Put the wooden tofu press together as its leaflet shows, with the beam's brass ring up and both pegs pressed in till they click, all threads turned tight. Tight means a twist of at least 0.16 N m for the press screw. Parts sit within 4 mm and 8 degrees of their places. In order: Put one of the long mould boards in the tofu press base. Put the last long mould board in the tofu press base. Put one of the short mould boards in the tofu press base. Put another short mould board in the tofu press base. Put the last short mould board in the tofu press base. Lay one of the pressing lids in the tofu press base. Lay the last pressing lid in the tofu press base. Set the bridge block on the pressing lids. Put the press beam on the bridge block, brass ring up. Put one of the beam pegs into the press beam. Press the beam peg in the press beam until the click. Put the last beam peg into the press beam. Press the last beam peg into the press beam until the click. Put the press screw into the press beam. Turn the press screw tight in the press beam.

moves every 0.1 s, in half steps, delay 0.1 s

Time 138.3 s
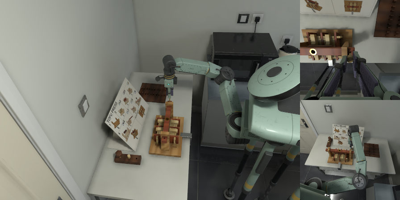C543 R517742519500600500516500599015e601714524

R500502500
hold
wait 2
R500506500
R499512498
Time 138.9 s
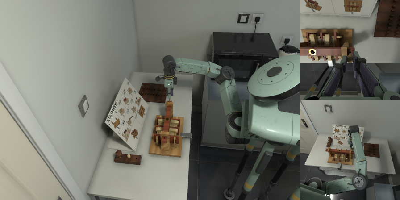C543 R517743519500600500516500599015e601713524

R499514498
R500514500
R500518500
R500522500
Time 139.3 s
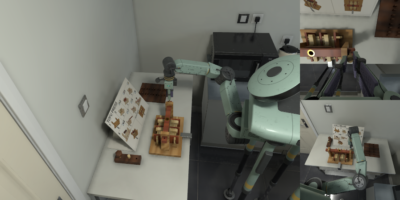C543 R517745518500600500516500599015e601715524

R500522500
R500522500
R500514500501500502500
R501506502
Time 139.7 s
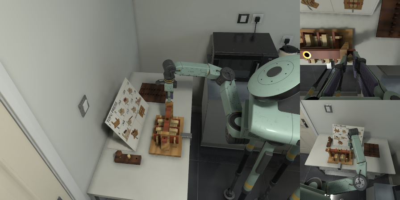C543 R516750518500600500516500599015e602717525

hold
hold
hold
R500500500500500500510
hold
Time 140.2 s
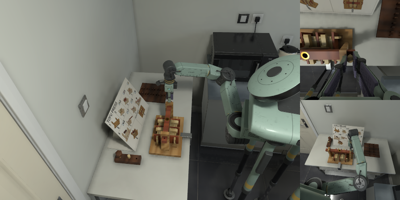C543 R517751519500600500516500599015e603717525

hold
hold
hold
hold
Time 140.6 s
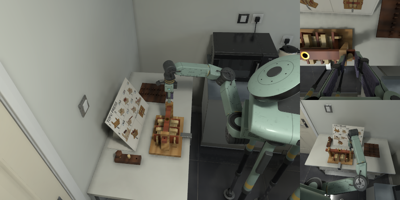C543 R517751519500600500516500599025e603717525

R501500504
R502498513
R503498520
R504498522
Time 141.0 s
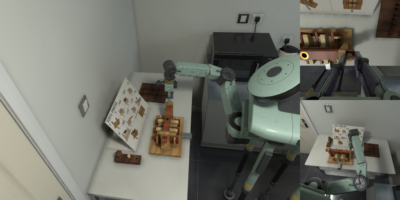C543 R517751520500600500516500599025e603717526

R503506518
R502514509
R501518502
R500524500
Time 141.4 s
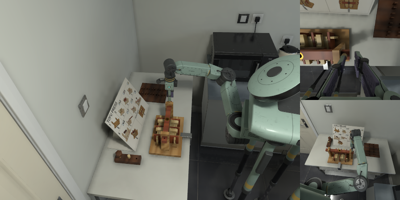C543 R517751523499600500516500599025e603718526

R498528501
hold
hold
hold
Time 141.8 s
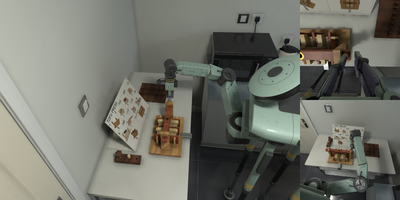C543 R517752522499600499516501599025e604719526

R499502506503500498508
R496482501
R475470476
R453466450502500499500
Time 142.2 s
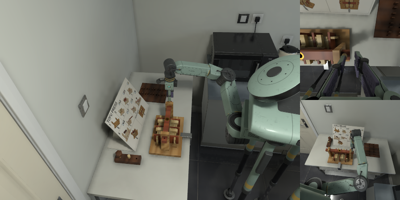C543 R517751523500600499516501599025e603718526

R438476434
R432486426
R432490419
R433494417
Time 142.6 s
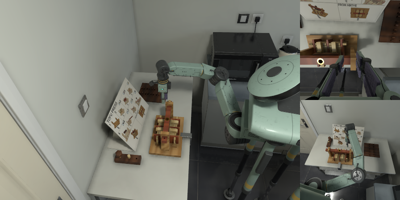C543 R505745510500600500516500599034e590713522

R441502417501498502500
R447512412500496503500
R454524412498496501500
R454534412500496500500
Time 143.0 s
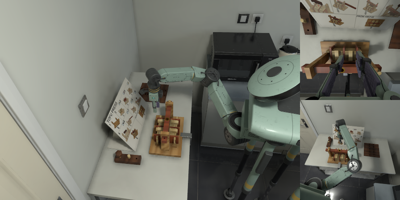C543 R492745491500600500515500599034e575710516

R451538417500496500500
R447540419
R441540421498498501500
R438538427498496501500
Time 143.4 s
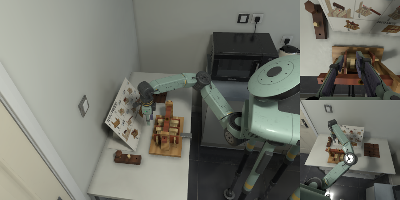C543 R482753472501600500513500599034e561711510

R437536429
R433538427500496503500
R433538430
R433536433501498502500
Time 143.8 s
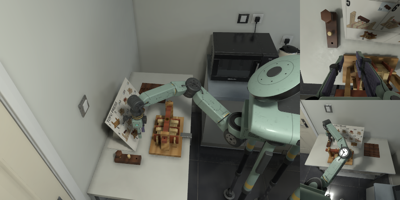C543 R468762456501600500510500599034e545715499

R436534438501496502500
R444532445
R457528459
R467524470
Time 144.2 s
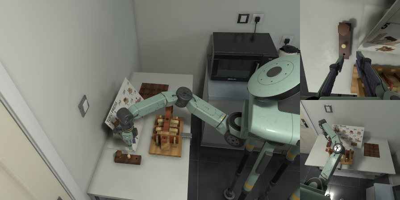C543 R455769442501600500508500600034e532720486

R481516484498498501500
R490510493
hold
R500502500
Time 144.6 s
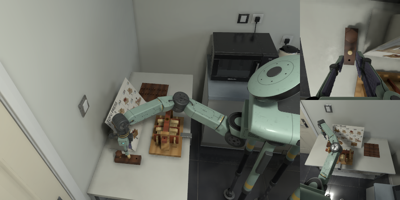C543 R450773438501600500507500600034e528723480

hold
hold
R500526500
R500550500
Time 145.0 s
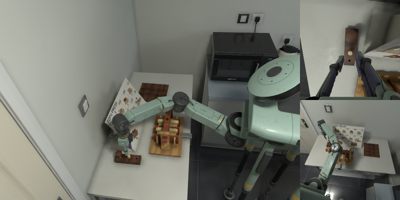C543 R450773438500600500507500600034e528723481

R498564501
R498560501
R502536499
hold
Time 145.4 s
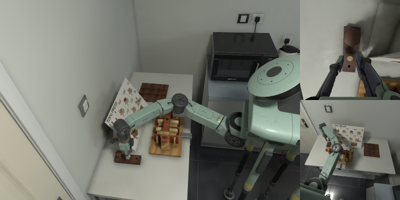C543 R450785438500600500507500600034e528729483

hold
R500500500500500500474
hold
hold
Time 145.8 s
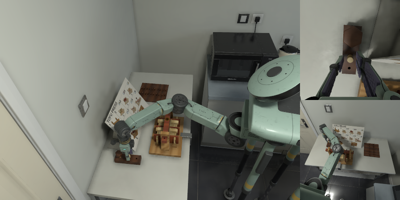C543 R450787438500600500507500600033e528729483

hold
hold
hold
hold
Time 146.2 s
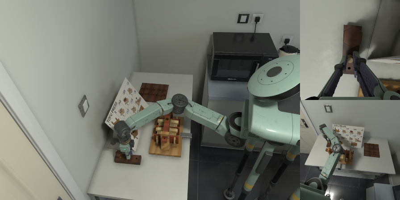C543 R450787438500600500507500600016e528729483

hold
hold
hold
R500476500
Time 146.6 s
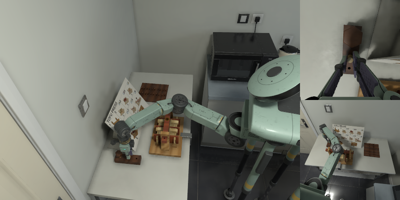C543 R450787438500600500507500600015e528729483

R500452500500498500500
R513434500500490500500
R532428499500480500500
R557430500500458500500
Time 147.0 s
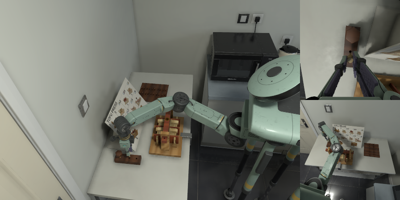C543 R452776438500600500502500600015e529725483

R579434499500438500500
R592436499502430499500
R590436497500430497500
R585430497500430497500
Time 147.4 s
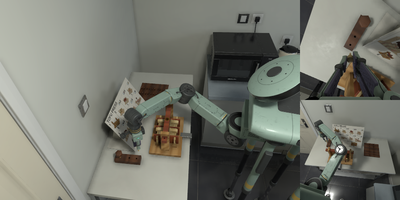C543 R469761437499600500458499591015e538717491

R578426497500430497500
R579426506500428497500e532490526
R582432516500428497500
R583454528500434497500
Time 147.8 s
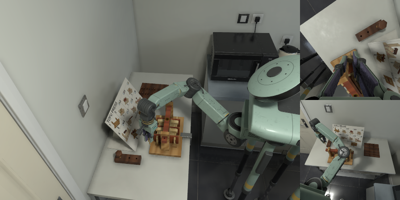C543 R486746438498600500418499557015e546713498

R581474532500440497500
R566494528499454496500
R551504525500466497500e536508531
R529510516500482497500e532492519
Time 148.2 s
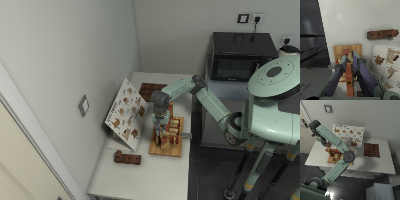C543 R502741444499600500402499521015e555715507

R515508506e522488509
R504506502e510492503
hold
hold
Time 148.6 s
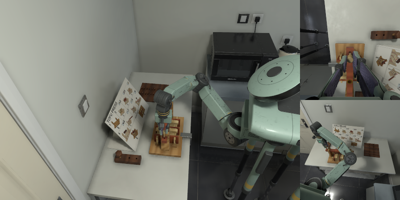C543 R505743446500600500401500516015e560713510

hold
R502504499
R503510500
R503514500
R500514500
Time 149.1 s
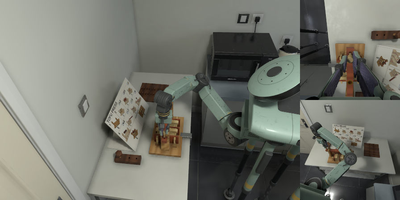C543 R505744446500600500401500516015e560714510

R500518500
R500522500
R500524500
R500524500
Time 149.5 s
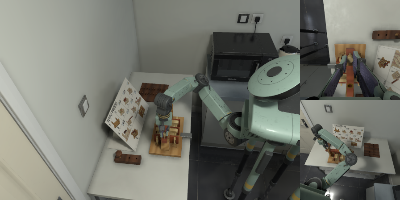C543 R505748446500600500401500516015e560716511

R500516500
hold
hold
hold
R500500500500500500510
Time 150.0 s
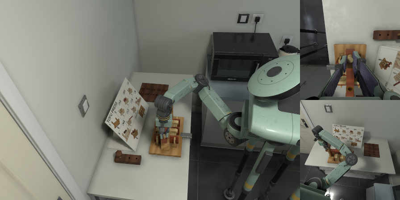C543 R505751446500600500401500516015e560717512

hold
hold
hold
R493500500
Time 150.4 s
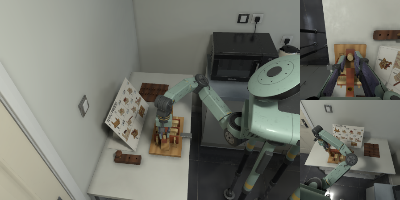C543 R505751446500600500401500516025e560717512

R486498501
R481498502
R478498501
R481504502
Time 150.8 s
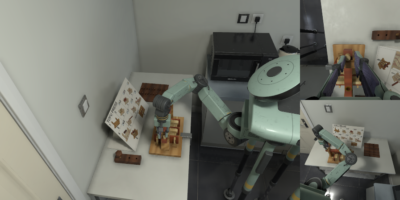C543 R503751446500600500401500516025e559717511

R491514502
R500520500
R500524500
R497526500
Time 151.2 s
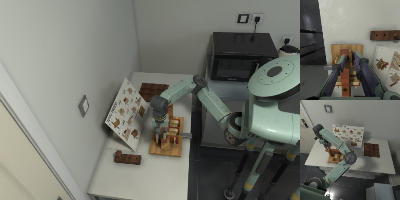C543 R500751446500600500401500516025e557718511

hold
R496524501
hold
R496524501500500503500
